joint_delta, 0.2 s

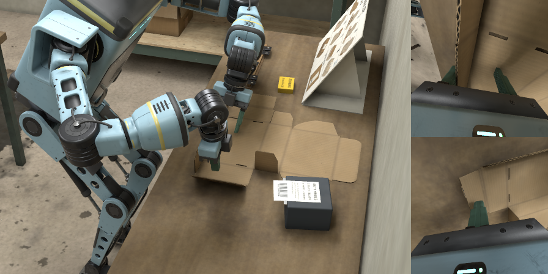R joints 105 60 -68 100 91 -92 35, 520 -324 80, 1 18 -98, -6 98 18, 0. L joints 113 11 -90 91 93 -74 -7, 460 -66 22, -13 -27 -95, 98 7 -16, 70. Torso joints 349. Base. Camera 918 -1526 1119, -27 75 -60, 94 34 0

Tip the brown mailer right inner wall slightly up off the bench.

R462596517596514564495500 L482496495478511501478501
